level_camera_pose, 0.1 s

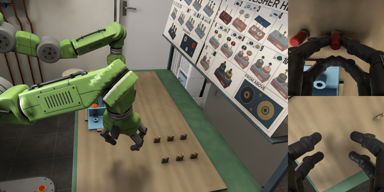R -15 441 439, 9 94 33, 96 0 -27, 44, tips 18 -30 146, 18 30 147, -18 30 146, -18 -30 147. L -102 536 967, 0 100 0, 97 0 24, 10, tips 18 12 146, 18 -14 146, -18 -6 145, -18 5 145. Base. Camera 582, 5 54 84, 100 -9 0
R496610360509594533596500473044t500500500i500500500m500500500r500500500 L474634492500600500597500524010t500500500i500500500m500500500r500500500 B500500500

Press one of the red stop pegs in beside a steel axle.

Rr500501500 L474629492500600500597500524000t500488495i500518492m500515493r500485493
